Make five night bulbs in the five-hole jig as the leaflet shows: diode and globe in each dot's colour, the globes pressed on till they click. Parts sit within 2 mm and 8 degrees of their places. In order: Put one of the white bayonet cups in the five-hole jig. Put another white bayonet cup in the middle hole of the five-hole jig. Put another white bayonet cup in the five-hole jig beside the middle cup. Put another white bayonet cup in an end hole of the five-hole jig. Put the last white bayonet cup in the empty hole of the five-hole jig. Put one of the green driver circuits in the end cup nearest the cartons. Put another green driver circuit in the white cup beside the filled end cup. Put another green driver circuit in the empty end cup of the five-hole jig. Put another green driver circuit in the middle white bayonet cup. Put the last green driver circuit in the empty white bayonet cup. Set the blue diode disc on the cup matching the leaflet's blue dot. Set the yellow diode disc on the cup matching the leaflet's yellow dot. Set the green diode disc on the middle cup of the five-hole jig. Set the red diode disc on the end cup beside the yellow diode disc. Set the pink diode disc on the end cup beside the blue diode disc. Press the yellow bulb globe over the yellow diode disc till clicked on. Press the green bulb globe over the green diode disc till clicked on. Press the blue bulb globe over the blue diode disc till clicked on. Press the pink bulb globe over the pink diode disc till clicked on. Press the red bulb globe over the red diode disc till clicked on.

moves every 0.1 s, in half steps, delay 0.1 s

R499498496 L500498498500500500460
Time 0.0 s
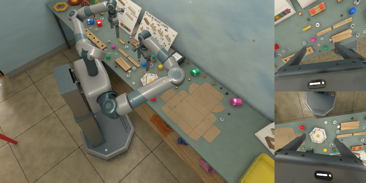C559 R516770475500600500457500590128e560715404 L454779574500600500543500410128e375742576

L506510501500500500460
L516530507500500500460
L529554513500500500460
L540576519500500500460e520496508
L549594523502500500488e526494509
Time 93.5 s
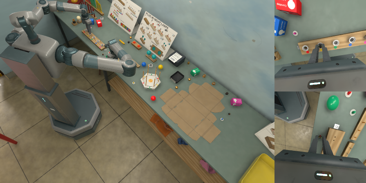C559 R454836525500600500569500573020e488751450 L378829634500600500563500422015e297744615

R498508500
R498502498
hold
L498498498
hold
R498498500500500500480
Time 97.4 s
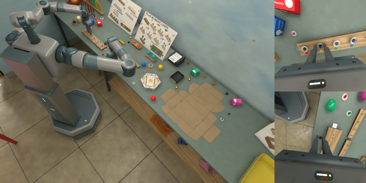C559 R454827526500600500569500573015e488750448 L378832633500600500563500422029e297746615

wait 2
R492478510500494500500 L490476502
R484460523500484500500 L477454508e482470503
R466458553500464500500 L444450525e449464510
R449470583500444500500e519518621 L410462542
R437484606500432498500e519522649 L386476555
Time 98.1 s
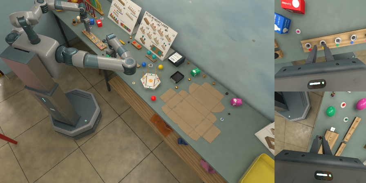C559 R451822531500600500559500581015e489750453 L373826636500600500563501422029e293742616

R433488615500426498500e510518659 L377482560
R433492615502424500500e496518660 L373488559
R431494615502422500500e488514657 L373492557
R431496615502422500500 L374496557
R431498617502422500500 L382498553500500500500
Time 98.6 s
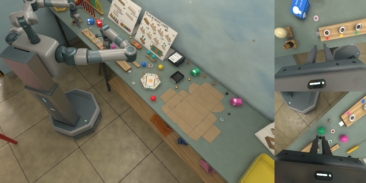C559 R436821555500600500507500600015e490754486 L347823648500600500563500422029e271739619

R431502617500424500500 L399502546
R431506615500424500500 L419502536
R434506611502426500500 L449502522
R438508604502430500500
R450514587502442502500
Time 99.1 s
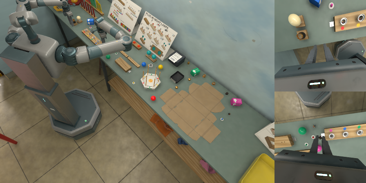C559 R422822580500600499452501588015e481757517 L329824657500600500563500422029e255740617

R462520566502454500500
R477516539502472500500
hold
hold
hold
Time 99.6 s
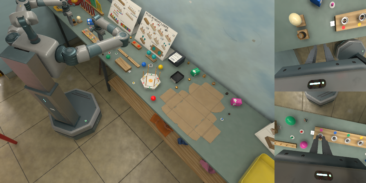C559 R415825591501600500431501572015e474759530 L329824657500600500563500422029e254740617

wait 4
R500498498 L500498498
hold
hold
R500508498
R500518498 L500498498
R500522498
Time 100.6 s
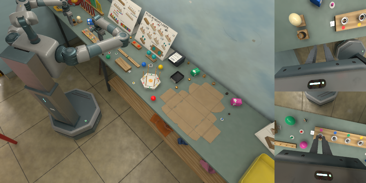C559 R415826591500600500431500572015e474759530 L329824657500600500563500423029e254740617

R500518498
R500510498
hold
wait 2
R498504498
R498510498
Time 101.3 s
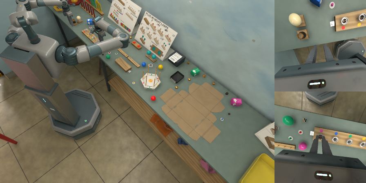C559 R416829591500600500431500572015e474761530 L329824657500600500563500423029e254740617

R498516498
R498516498
R498512498
hold
R500500498
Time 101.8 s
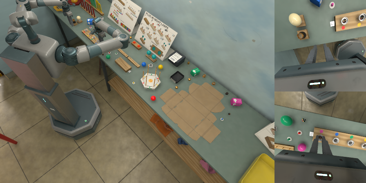C559 R415832591500600500431501572015e474763530 L329824657500600500563500423029e254740617

hold
hold
R500498498500500500514
hold
hold
hold
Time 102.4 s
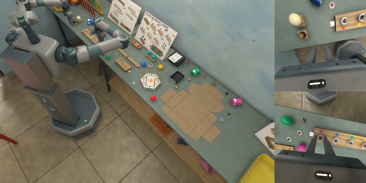C559 R415832591500600500431500572029e474763530 L329824657500600500563500423029e254740617

R499474494502506500500
R499454486502516500500e507474495
R503450463500542500500
R506466438500570500500
R509484419500590500500
R508494413500598502500
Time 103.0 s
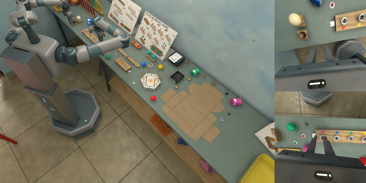C559 R416825586500600500448500585029e476759526 L329824657500600500563500422029e254740617

R508498413500598502500
R506502417498594502500
R507504429498580500500e519502451
R505504444498562500500e513500463
R501502465498538500500
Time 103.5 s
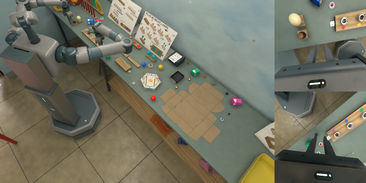C559 R418825569500600501514499599029e482761513 L329824657500600500563500423029e254740617

hold
R499500494500506500500
R500498498
hold
hold
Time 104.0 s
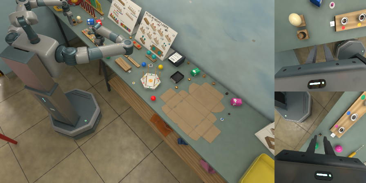C559 R419826564500600500531500595029e484761510 L329824657500600500563500423029e255740618

R498524498
R498550498500498500500
R498562498
R500554498
R500538498
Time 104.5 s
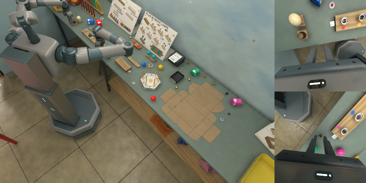C559 R419834564500600500530500595029e483764509 L329824657500600500563500422029e255740618

R500522498
R498510498
hold
hold
hold
R500498498500500500471
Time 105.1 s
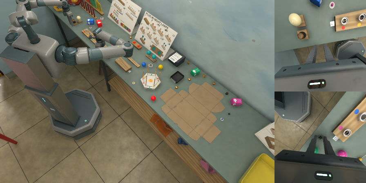C559 R418838564500600500530500595029e483767509 L329824657500600500563500423029e255740617

hold
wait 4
R498496498
R498492498
R498478498
R500462498
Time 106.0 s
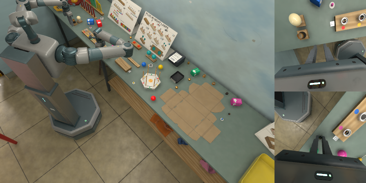C559 R419837564500600500530500595015e483767509 L329824657500600500563500423029e255740617

R500450498
R500446498
R498456498
hold
hold
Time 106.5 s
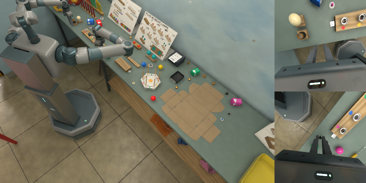C559 R419828564500600501530500595015e484763509 L329824657500600500563500423029e255740617

hold
hold
R495478507500508500500e497484515
R489460516500520500500
R479458539500542500500
